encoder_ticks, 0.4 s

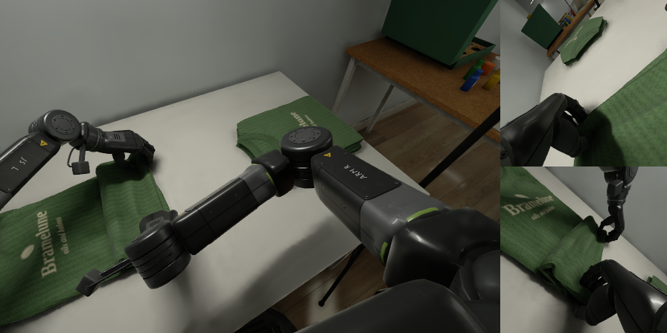R joints 70 6 -98 115 28 -97 98, 336 86 19, -1 0 -100, 99 17 -1, 36, tips 15 21 124, 21 73 125, 4 72 125, -12 73 122, -28 75 109. L joints 69 27 -69 59 -83 59 117, 603 121 18, 12 -1 -99, -17 99 -3, 27, tips 15 -28 123, 21 -69 125, 4 -71 125, -13 -67 122, -28 -69 109. Torso joints 274. Base. Head -20 49. Camera 92 -26 558, 58 -23 -79, -34 -94 2
2841,2117,933,3357,2371,948,3167,36,15,21,124,21,73,125,4,72,125,-12,73,122,-28,75,109,2833,2357,1260,2720,1103,2724,3381,27,15,-28,123,21,-69,125,4,-71,125,-13,-67,122,-28,-69,109,274,0,0,2048,1819,2603

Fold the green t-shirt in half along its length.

2838,2118,931,3354,2375,952,3165,27,15,29,123,21,67,125,4,70,125,-12,66,122,-28,69,109,2829,2354,1261,2713,1105,2723,3373,2,16,-43,120,21,-59,123,4,-64,124,-13,-63,122,-28,-65,109,274,0,0,2048,1819,2603
